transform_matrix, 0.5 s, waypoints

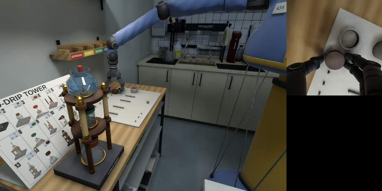R 831 -637 33, 0 0 -100, -97 25 0, 58, tips 0 -41 177, 15 40 179, -15 39 179. Base. Camera 873 518 492, -21 -89 -40, -97 23 1
matrix: -0.249 -0.969 0.003 0.831 -0.969 0.249 -0.005 -0.637 0.004 -0.004 -1.000 0.033; gripper: 0.058; thumb: 0.000 -0.041 0.177; index: 0.015 0.040 0.179; middle: -0.015 0.039 0.179
base: 0.000 0.000 0.000

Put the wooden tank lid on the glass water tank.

matrix: -0.249 -0.969 0.004 0.831 -0.969 0.249 -0.005 -0.637 0.004 -0.006 -1.000 0.033; gripper: 0.035; thumb: 0.000 -0.026 0.173; index: 0.015 0.027 0.176; middle: -0.015 0.026 0.176
